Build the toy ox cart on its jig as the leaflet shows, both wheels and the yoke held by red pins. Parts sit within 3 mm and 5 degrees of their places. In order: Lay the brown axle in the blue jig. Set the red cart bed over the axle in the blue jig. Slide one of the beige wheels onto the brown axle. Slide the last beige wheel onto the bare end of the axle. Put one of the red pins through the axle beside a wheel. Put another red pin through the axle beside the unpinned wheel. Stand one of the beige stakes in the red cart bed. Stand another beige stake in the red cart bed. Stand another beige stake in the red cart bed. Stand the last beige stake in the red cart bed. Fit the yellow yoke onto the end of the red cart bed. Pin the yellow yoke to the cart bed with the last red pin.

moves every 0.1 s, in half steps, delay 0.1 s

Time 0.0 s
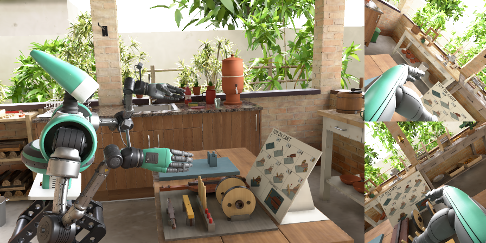C511 R490582512544535583589492456096t515488623i521606624m504606625r487607622l472604602e393634488 L491538619584526452451498413096t515512623i521394624m504394625r487393622l472396602e415582679

hold
R501498502
R505498507501500502500
R512494519502500504500
R522492530501500508500
R530488544501500513500e539476459
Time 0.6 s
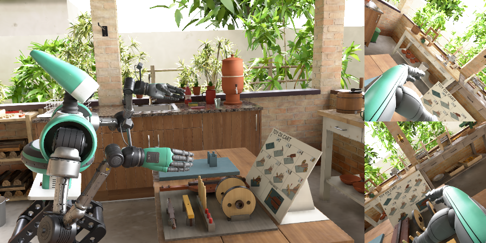C511 R492582514544535583589494456096t515488623i521606624m504606625r487607622l472604602e396633485 L491538619584526452451498413096t515512623i521394624m504394625r487393622l472396602e415582679

R534488553500502515500e548466449
R537490560500506515500e554458444
R539492564499510513500e559450446
R539494564497514514500e562438443
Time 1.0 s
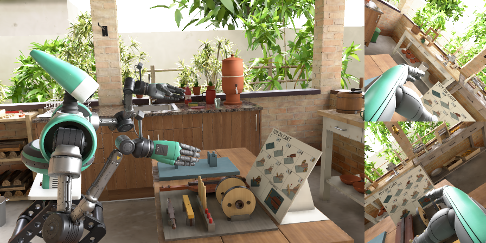C511 R499580525542539582588503453096t515488623i521606624m504606625r487607622l472604602e406625475 L491538619584526452451498413096t515512623i521394624m504394625r487393622l472396602e416582679

R537498560497518512500e564424442
R536504552495524509500e561416445
R534508542494526502500e555410450
R530506529495530498500e548402455
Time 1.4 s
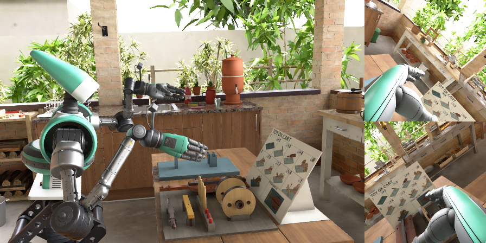C511 R507581536549545574581508442096t515488623i521606624m504606625r487607622l472604602e419609464 L491538619584526452451498413096t515512623i521394624m504394625r487393622l472396602e415582679

R526510515495530493500e538402462
R525506502497530488500e530402468
R521506493498526486500e523406477
R518502486497524484500e515414478
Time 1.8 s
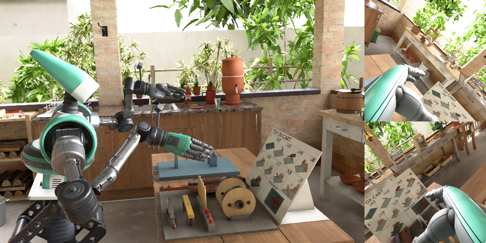C511 R513583538566544561568501426096t515488623i521606624m504606625r487607622l472604602e425589457 L491538619584526452451498413096t515512623i521394624m504394625r487393622l472396602e415582679

R514500481500520485500e506428484
R511498480500516485500e502440488
R505498482500510489500e499452494
R503496488499508492500e499468494
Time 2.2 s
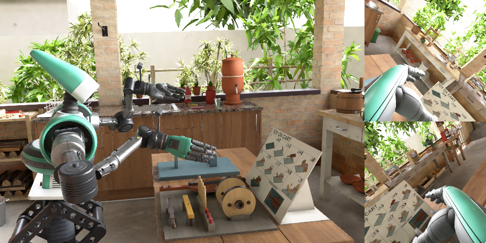C511 R516583534578537551557494418096t515488623i521606624m504606625r487607622l472604602e426576455 L491538619584526452451498413096t515512623i521394624m504394625r487393622l472396602e415582679

R501498493e498484496
Re500492500
R500502500500500500500
hold
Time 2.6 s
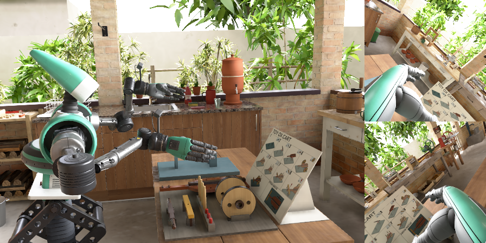C511 R516582532580535549555492417096t515488623i521606624m504606625r487607622l472604602e426575455 L491538619584526452451498413096t515512623i521394624m504394625r487393622l472396602e415582679

R500500500
hold
R498500501e499484498
Re503486501
